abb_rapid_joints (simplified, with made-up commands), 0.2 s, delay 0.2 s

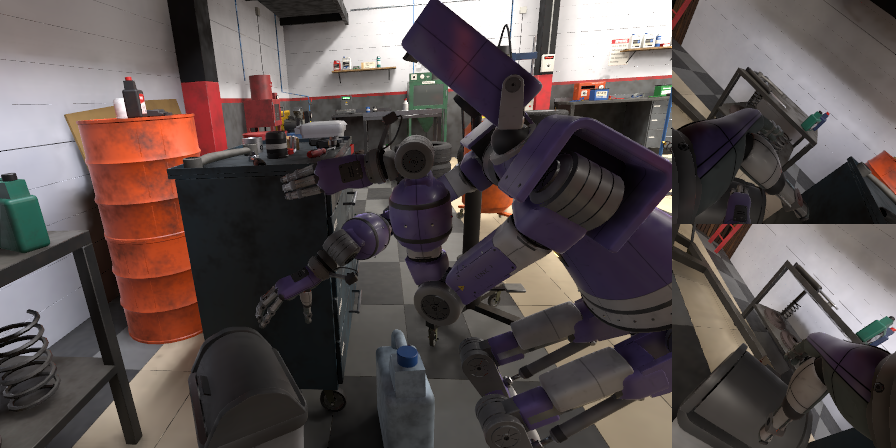R joints 90 26 -70 95 16 -54 38, 639 -1 605, 31 -3 -95, 81 53 25, 96, tips 16 -12 123, 21 105 124, 4 106 126, -13 107 121. L joints 71 -20 -18 141 -17 -99 75, 547 18 955, 64 -71 -29, -74 -67 2, 96, tips 15 12 123, 21 -106 124, 4 -106 125, -13 -107 122. Torso joints 187. Camera 398 800 1102, 12 -95 -30, -99 -11 -6
T_ROB_R: MoveAbsJ [90.3,26.2,-69.9,95.0,16.2,-54.3,38.2], v10, fine, tool0;
T_ROB_R: g_MoveTo 96.0;
T_ROB_R: Set_thumb [15.6,-12.0,123.1];
T_ROB_R: Set_index [21.5,105.3,124.2];
T_ROB_R: Set_middle [4.2,106.1,125.7];
T_ROB_R: Set_ring [-12.9,106.9,121.3];
T_ROB_L: MoveAbsJ [71.0,-20.0,-18.0,141.4,-17.4,-98.8,75.0], v10, fine, tool0;
T_ROB_L: g_MoveTo 96.0;
T_ROB_L: Set_thumb [15.0,12.0,123.1];
T_ROB_L: Set_index [21.1,-105.6,124.2];
T_ROB_L: Set_middle [4.0,-106.2,125.3];
T_ROB_L: Set_ring [-12.6,-106.9,121.5];
Set_torso [186.7];

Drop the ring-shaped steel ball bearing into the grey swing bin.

Stop;
